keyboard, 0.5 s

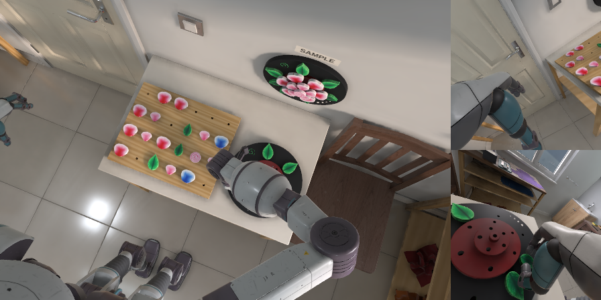R 81 1387 148, -1 100 2, 61 2 -79, 13, tips 24 34 133, 26 80 136, 9 56 79. L -702 1176 370, 0 100 1, -36 1 -93, 119, tips 22 14 152, 30 -130 154, 6 -130 154. Base. Camera 1412, 0 97 23, 100 0 0

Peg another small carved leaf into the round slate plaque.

R> r1 z6 thumb 0 -11 3 index -2 14 3 middle 0 0 4
